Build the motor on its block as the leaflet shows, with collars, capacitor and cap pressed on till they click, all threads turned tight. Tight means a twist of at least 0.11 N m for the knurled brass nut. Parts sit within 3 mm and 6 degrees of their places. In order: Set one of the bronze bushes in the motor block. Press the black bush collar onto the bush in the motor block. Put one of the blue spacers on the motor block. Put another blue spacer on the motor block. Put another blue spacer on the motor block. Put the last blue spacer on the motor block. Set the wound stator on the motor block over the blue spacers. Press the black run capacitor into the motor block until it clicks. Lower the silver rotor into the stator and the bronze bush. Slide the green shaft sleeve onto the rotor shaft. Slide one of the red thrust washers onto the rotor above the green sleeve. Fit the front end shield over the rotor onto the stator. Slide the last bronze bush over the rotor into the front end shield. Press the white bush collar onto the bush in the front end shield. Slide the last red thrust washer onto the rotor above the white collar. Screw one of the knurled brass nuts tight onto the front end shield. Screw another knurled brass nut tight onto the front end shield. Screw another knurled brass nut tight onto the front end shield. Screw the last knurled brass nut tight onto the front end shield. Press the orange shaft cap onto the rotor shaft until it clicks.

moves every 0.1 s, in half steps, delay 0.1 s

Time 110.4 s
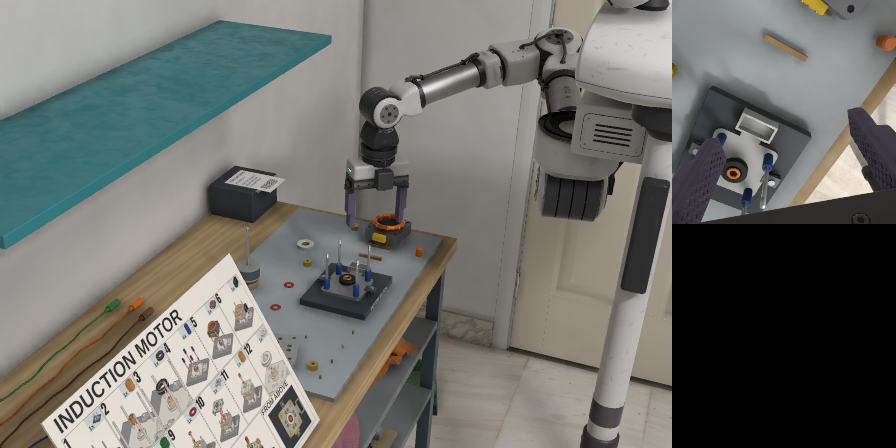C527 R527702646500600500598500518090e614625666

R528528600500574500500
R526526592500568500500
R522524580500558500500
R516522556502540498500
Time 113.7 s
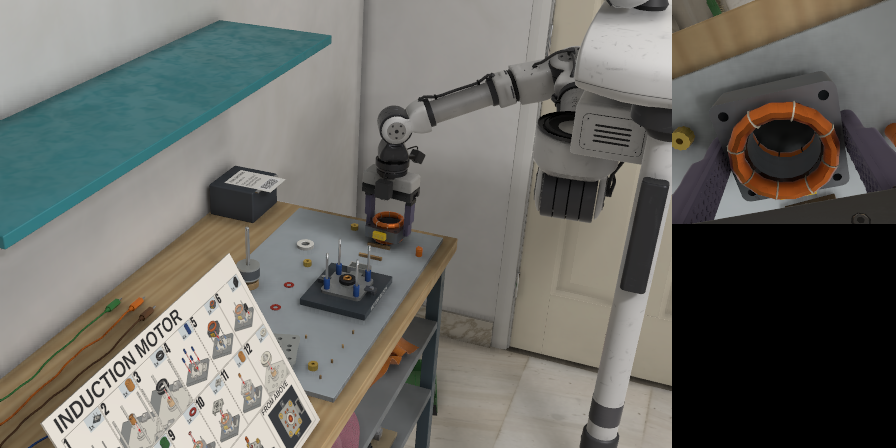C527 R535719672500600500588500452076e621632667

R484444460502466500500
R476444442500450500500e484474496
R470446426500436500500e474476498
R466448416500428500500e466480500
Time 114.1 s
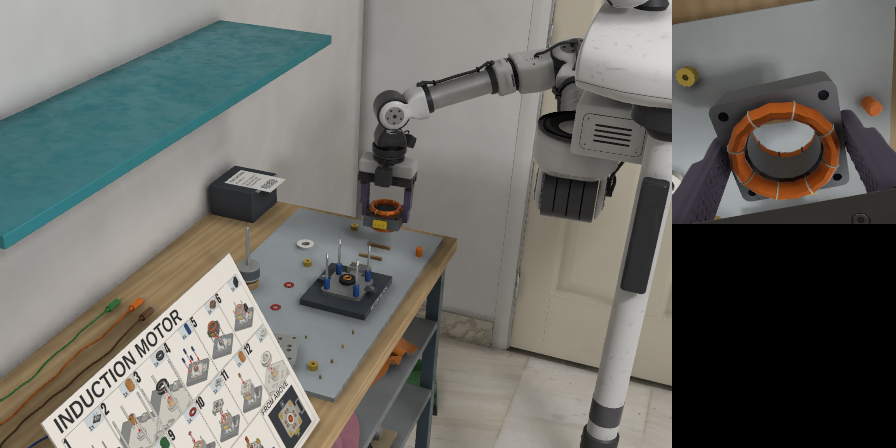C527 R531709662500600500598500480076e618626666

R464452412500426500500e458484502
R464454412500426500500e454490504
R464460412500426500500e448492504
R466466412500426500500e442498504
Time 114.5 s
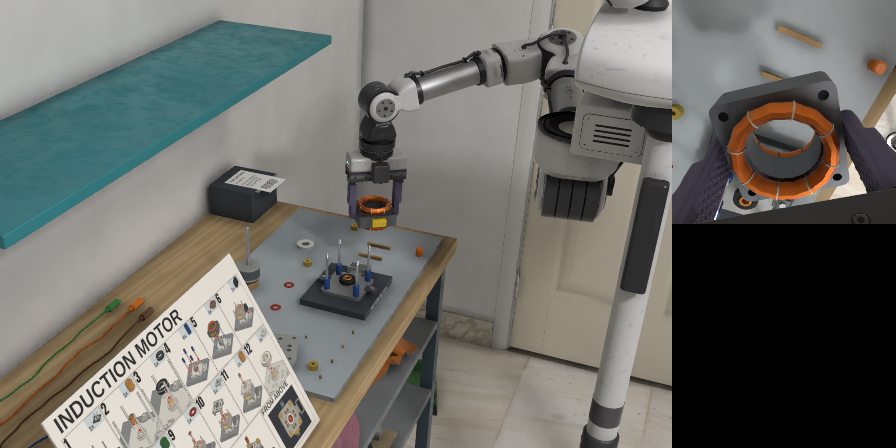C527 R523699644500600500594500534076e608624667

R466474414500424500500e436500502
R464484414498426502500e432504500
R468492422498434500500e434508500
R474496432500442500500e438510498
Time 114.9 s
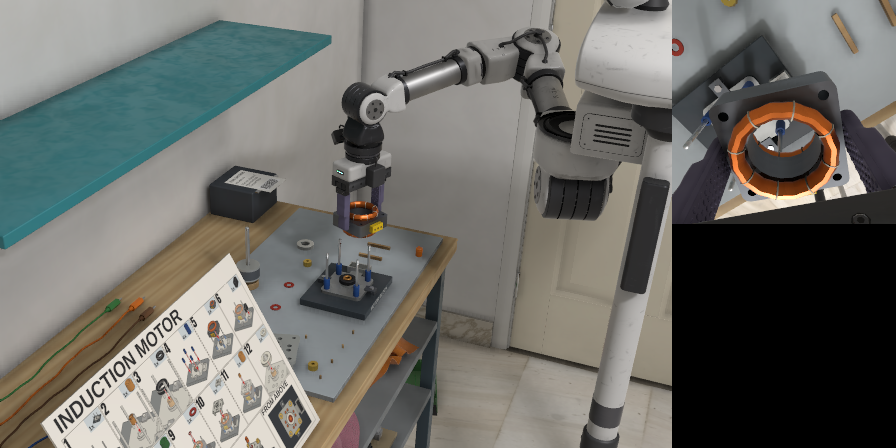C527 R516695625500600500562500578076e593625667

R482498452500458500500e456508498
R488502470500476502500e472508498
R494508488500490502500e488506500
R498512498e494506500
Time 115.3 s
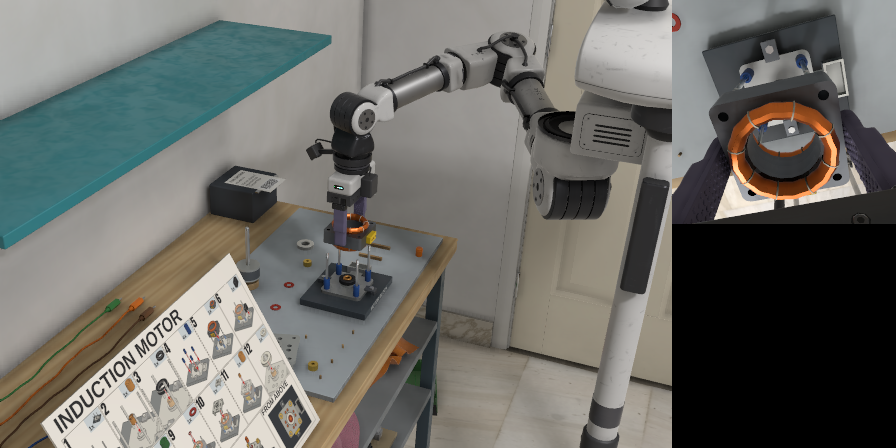C527 R512696616500600500539500592076e586627666

R500508500e498504500
R502502500e500502500
R502498500
hold
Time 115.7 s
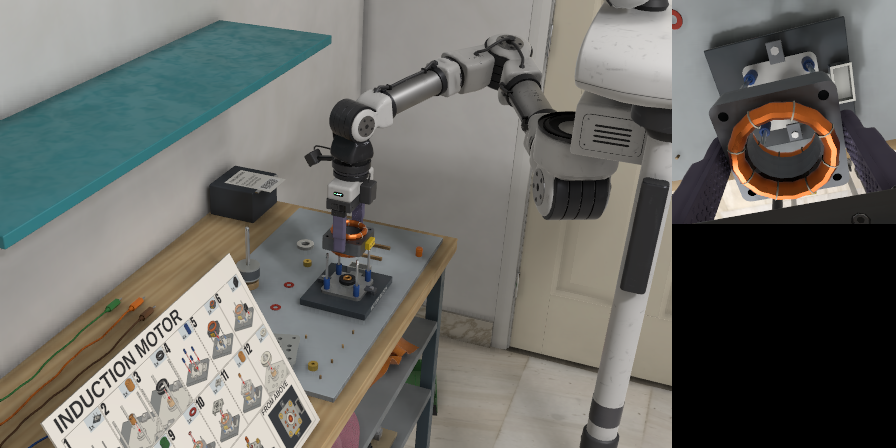C527 R512699616500600500539500592076e586628667

hold
R500498502
R502500502
R502506500
R500510500
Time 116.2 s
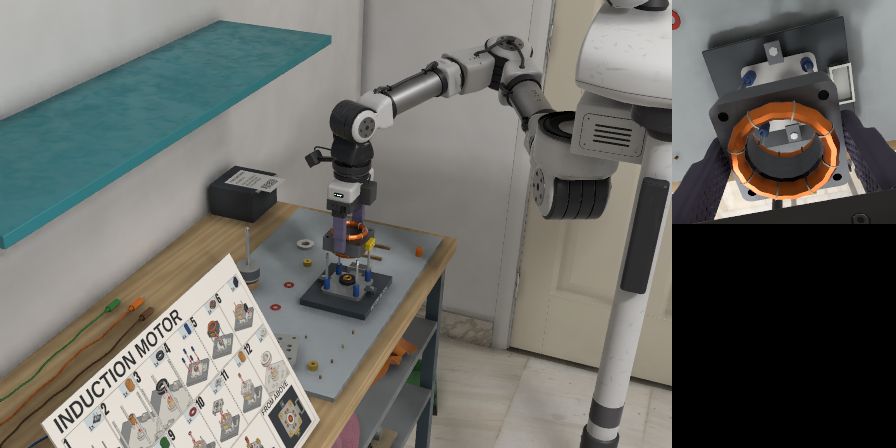C527 R512700617499600500539500592076e586629667

R500510500
R500508500
hold
hold
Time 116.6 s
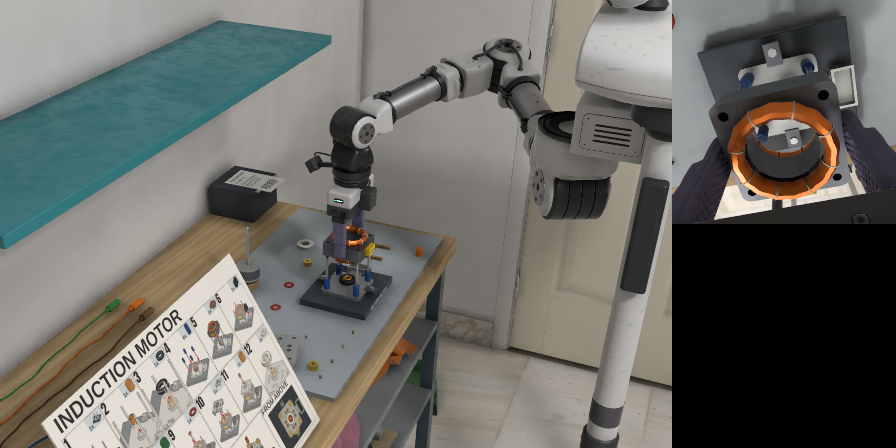C527 R512702617500600500539500592076e586630667

hold
R502496500
R502500500
R500516500
R500536498e488514500
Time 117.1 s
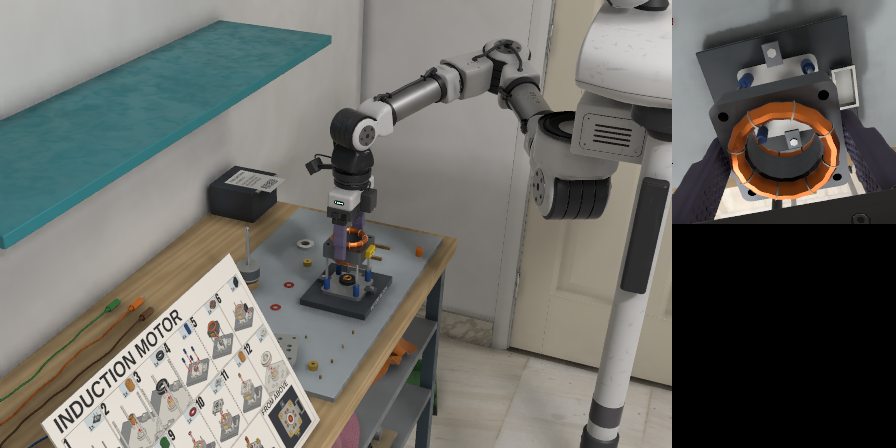C527 R512704617499600500539500592076e586631667

R500548498e488518502
R502546500e490524502
R502532500e494518502
R502516500e496508500
